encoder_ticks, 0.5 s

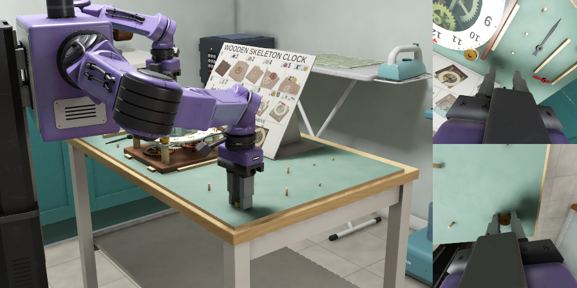R joints 128 93 34 135 -77 -93 56, 340 -330 24, 0 0 -100, 28 -96 0, 26. L joints 127 72 54 136 -52 -99 -55, 362 240 131, 0 0 -100, -58 82 0, 40. Torso joints 753. Base. Camera -139 -1334 501, 37 88 -30, 92 -40 -2
3500,3102,2430,3579,1177,986,2685,26,3489,2864,2667,3593,1454,927,1427,40,753,0,0,2048

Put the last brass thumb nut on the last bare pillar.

3538,3137,2494,3604,1284,864,2726,0,3489,2863,2667,3593,1454,927,1427,40,753,0,0,2048
